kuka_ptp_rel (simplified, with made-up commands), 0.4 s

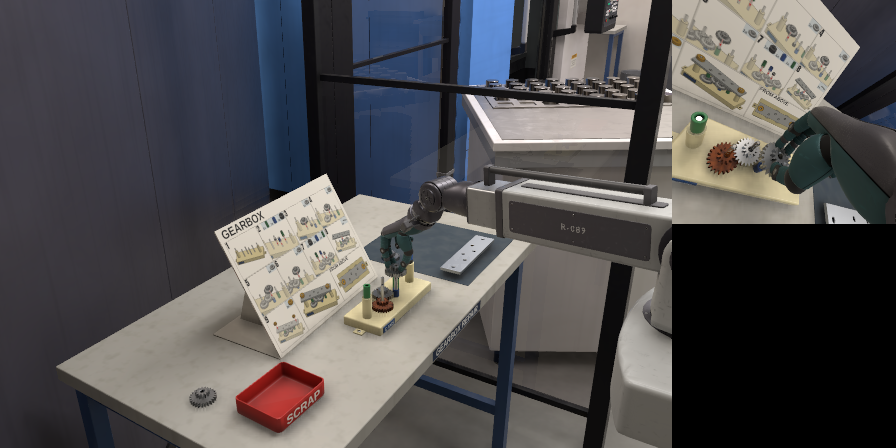R joints 15 83 57 1 -46 -1, 676 -152 110, 0 0 -100, 97 -24 0, 19, tips 15 31 122, 24 65 122, 6 65 123, -8 28 65, -16 31 56. Torso joints 711. Base. Camera 22 999 778, 53 -75 -39, -82 -57 -3

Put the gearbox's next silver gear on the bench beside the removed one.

PTP_REL {A1 2.24, A2 1.15, A3 29.4, A4 1.81, A5 -1.23, A6 -2.99}
GRIP(4.8)
